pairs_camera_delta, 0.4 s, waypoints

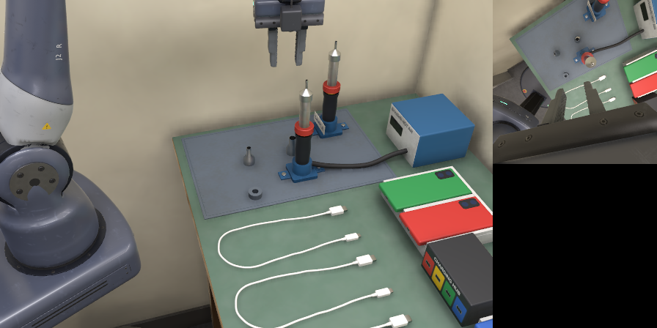R 70 -187 921, 2 71 70, 100 -6 4, 33. Base. Camera 760, -2 -76 -66

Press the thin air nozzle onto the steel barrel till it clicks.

position x=-46 y=+20 z=-19 rotation rx=-4.0 ry=-11.5 rz=-10.1 grip=+37 | base forward=+0 left=+0 turn_left=+0.0
